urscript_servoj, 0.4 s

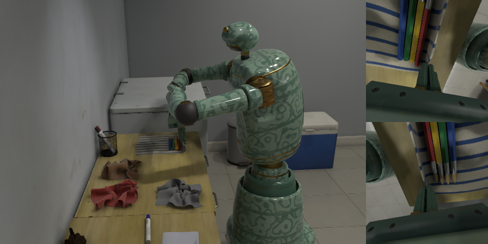R joints 91 37 -84 120 123 -116 32, 420 -127 801, -11 -1 -99, 99 -2 -11, 2. L joints 98 20 -92 110 122 -106 32, 424 35 800, -12 0 -99, -99 1 12, 2. Torso joints 188. Base. Camera 491 1752 1482, -4 -94 -33, -100 5 -3
servoj([1.5894, 0.6460, -1.4735, 2.0986, 2.1423, -2.0174, 0.5597]) # right
rq_move(250) # right
servoj([1.7108, 0.3561, -1.6094, 1.9131, 2.1282, -1.8563, 0.5642]) # left
rq_move(250) # left
set_torso([0.188])
set_base([0.000, 0.000, 0.0000])

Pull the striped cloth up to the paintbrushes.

servoj([1.6101, 0.5998, -1.4665, 1.8977, 2.2775, -2.0527, 0.4332]) # right
rq_move(247) # right
servoj([1.7103, 0.3222, -1.5891, 1.7070, 2.2711, -1.9074, 0.4153]) # left
rq_move(248) # left
set_base([0.000, 0.000, 0.0002])
